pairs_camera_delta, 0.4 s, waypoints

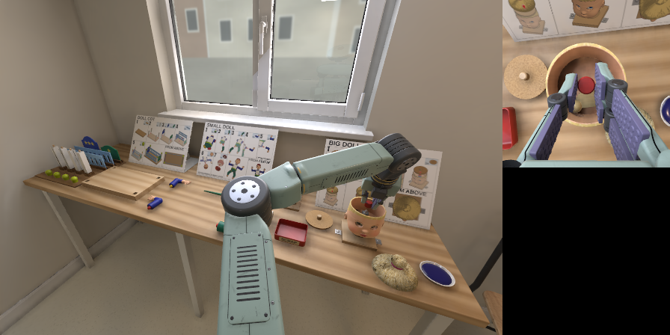R 387 106 661, 22 57 79, 89 21 -40, 20. Base. Head 20 28. Camera 575, 0 -88 -47

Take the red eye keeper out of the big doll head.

position x=-60 y=+7 z=-48 rotation rx=-0.3 ry=+1.8 rz=+1.0 grip=-20 | head pan=-0.1 tilt=+0.0
